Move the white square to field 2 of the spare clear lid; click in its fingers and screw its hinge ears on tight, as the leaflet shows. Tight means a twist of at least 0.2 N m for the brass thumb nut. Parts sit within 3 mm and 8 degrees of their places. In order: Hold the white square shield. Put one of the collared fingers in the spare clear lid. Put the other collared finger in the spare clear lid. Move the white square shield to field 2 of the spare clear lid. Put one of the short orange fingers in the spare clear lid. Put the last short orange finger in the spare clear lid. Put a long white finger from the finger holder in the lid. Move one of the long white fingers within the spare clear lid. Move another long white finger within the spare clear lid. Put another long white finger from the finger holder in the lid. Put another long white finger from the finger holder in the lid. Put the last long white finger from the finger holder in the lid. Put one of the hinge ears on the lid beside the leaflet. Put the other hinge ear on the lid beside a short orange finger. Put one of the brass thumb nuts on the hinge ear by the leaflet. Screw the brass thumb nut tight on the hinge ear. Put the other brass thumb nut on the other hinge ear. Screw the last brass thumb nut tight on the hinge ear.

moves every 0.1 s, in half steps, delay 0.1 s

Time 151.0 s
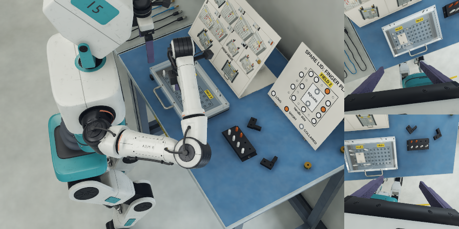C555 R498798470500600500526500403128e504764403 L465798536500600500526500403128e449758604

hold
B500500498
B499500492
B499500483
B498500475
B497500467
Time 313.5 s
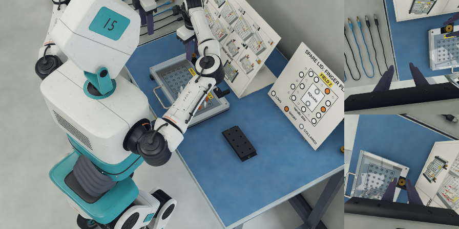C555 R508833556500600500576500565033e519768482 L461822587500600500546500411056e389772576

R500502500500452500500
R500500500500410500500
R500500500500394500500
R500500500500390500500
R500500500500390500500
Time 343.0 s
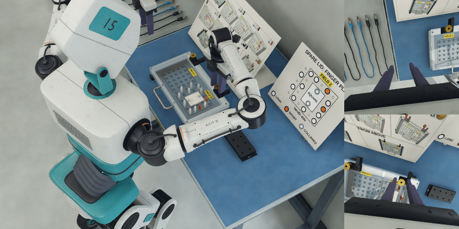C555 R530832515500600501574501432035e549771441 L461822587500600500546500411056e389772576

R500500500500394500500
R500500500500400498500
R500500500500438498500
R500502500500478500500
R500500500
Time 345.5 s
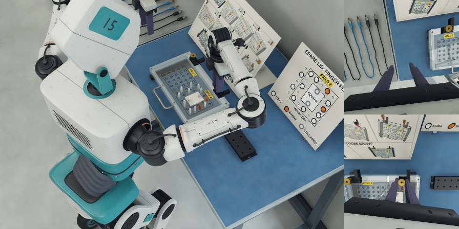C555 R530833515500600500513500401022e549770442 L461822587500600500546500411056e389772576

R502504500500612500500
R502504500500612500500
R501504498500612500500
R500504498500612500500e497484497
R500504498500612500500
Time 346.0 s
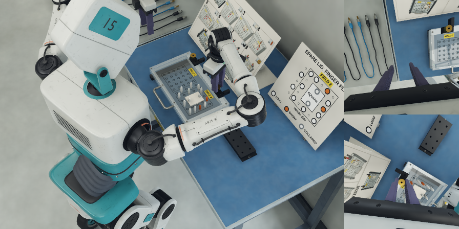C555 R530833515500600500420500439022e548766442 L461822587500600500546500411056e389772576

R500504498500612500500
R500502498500612500500
R500502498500610500500
R500502498500610500500
R500502498500612500500e496484499
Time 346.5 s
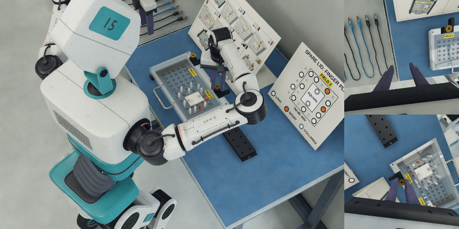C555 R530833515500600500412500548022e547764441 L461822587500600500546500411056e389772576

R500502498500612500500
R500502498500612500500
R500502498500610500500
R500502498500610500500e494482499
R500502498500610500500
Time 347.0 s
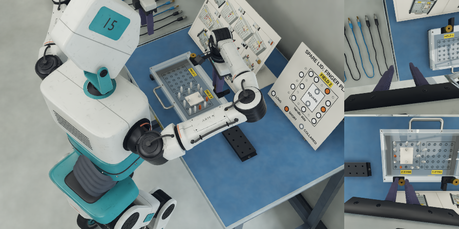C555 R530833515500600500488500599022e546759441 L461822587500600500546500411056e389772576

R500502498500610500500
R500502498500610500500
R500502498500604500500
R500502498500564500500
R500502500500522500500
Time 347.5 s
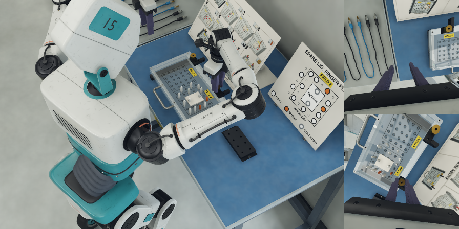C555 R530833515500600500570500572022e545756441 L461822587500600500546500411056e389772576

hold
hold
R500502498500500500515
R500502498500500500511
hold
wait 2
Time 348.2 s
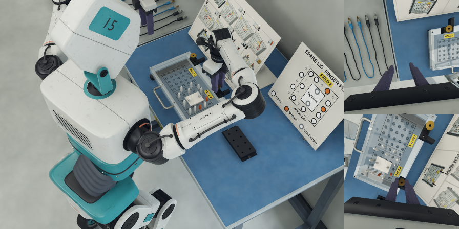C555 R530833514500600500571500570033e545756441 L461822587500600500546500411056e389772576

R500500502
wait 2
R500502500500492500500
R500502500500454500500
R500500500500412500500e502508501
R500500500500392500500
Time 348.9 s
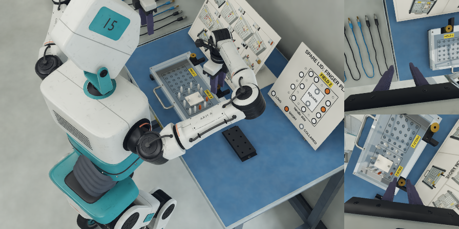C555 R530833514500600500543500590033e545757441 L461822587500600500546500411056e389772576

R500500500500390500500
R502500500500390500500
R500500500500390500500
R500500500500390500500e503510503
R500500500500390500500
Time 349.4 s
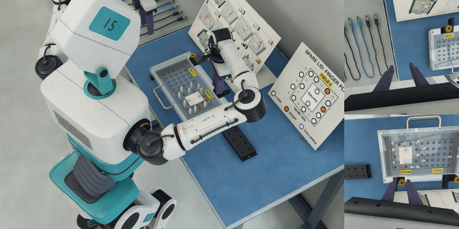C555 R530833514500600500444500583033e546761441 L461822587500600500546500411056e389772576

R500500500500390500500
R500502500500388500500
R500500500500388500500
R500500500500390500500e502506500
R500500500500390500500
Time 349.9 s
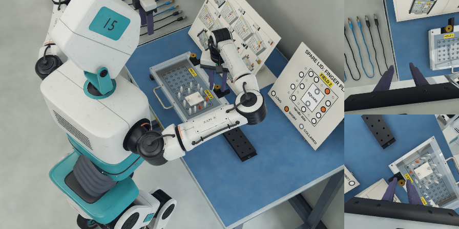C555 R530833514500600500400500503033e547765441 L461822587500600500546500411056e389772576

R500500500500390500500
R500500500500390500500
R500500500500390500500
R500500500500390500500
R500500500500390500500e500504502
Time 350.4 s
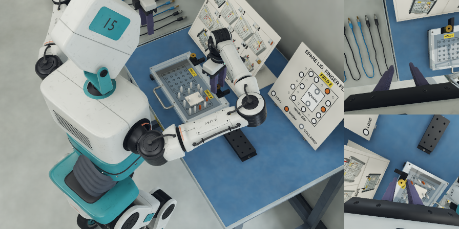C555 R530833514500600500447500415033e548769441 L461822587500600500546500411056e389772576

R500500500500390500500
R500500500500390500500
R500502500498390500500
R500500500500390500500
R500500500500390500500e500504502
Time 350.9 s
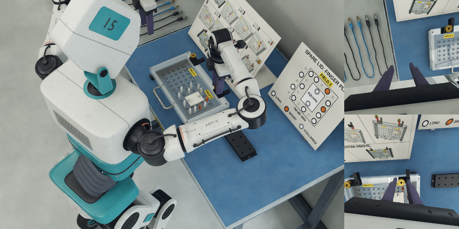C555 R530833514500600500547500412033e549771441 L461822587500600500546500411056e389772576

R500500500500390498500
R500500500500388498500
R500500500500396500500
R500500500500436500500
R500500500500478500500
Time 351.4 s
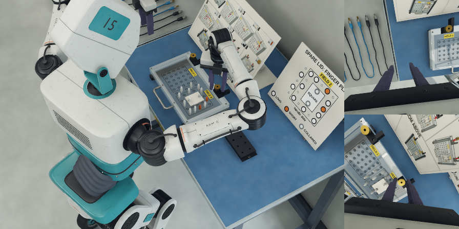C555 R530833514500600500599500490033e549773442 L461822587500600500546500411056e389772576

hold
R500500500500500500467
hold
hold
hold
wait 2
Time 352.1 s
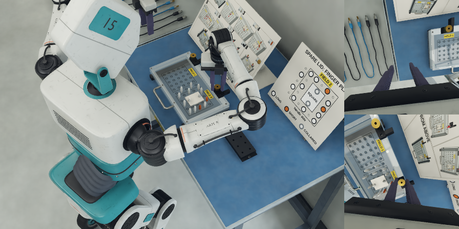C555 R530833514500600500600500494023e549773442 L461822587500600500546500411056e389772576

R500500500500508500500
R500500500500548500500
R500500500500588500500e498490500
R500500500500606500500
R500500500500610500500
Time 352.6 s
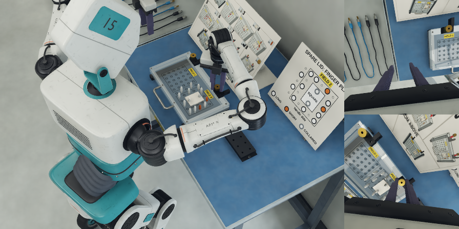C555 R530833514500600500587500451022e549772442 L461822587500600500546500411056e389772576

R500500500500610500500e498486499
R502500500500610500500
R502500500500612500500
R502500500500612500500
R502500500500610500500
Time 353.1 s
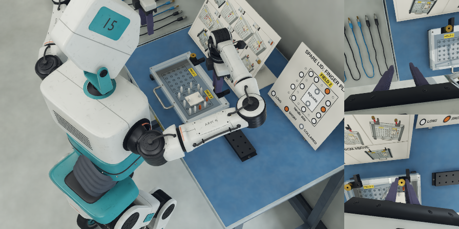C555 R530833515500600500491500400022e548769442 L461822587500600500546500411056e389772576

R502500500500610500500e498488499
R501500498500612500500
R501500498500612500500
R501500498500610500500
R501500498500610500500e497484497
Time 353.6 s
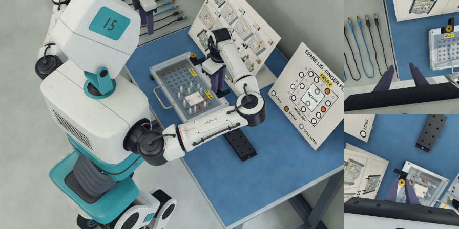C555 R530833515500600500414500449022e548767442 L461822587500600500546500411056e389772576

R501500498500610500500
R501500498500610500500
R500500498500610500500
R500500498500612500500 L500500500
R500500498500612500500e495482497
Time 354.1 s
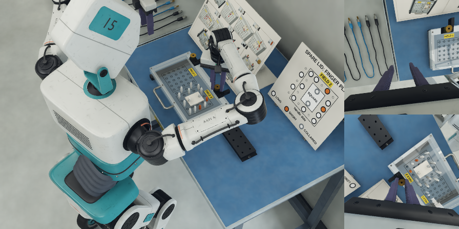C555 R530833515500600500418500557022e547763441 L461822587500600500546500411056e389772576

R500498498500610500500
R500498498500610500500
R500498498500610500500
R498498499500610500500
R498498499500610500500
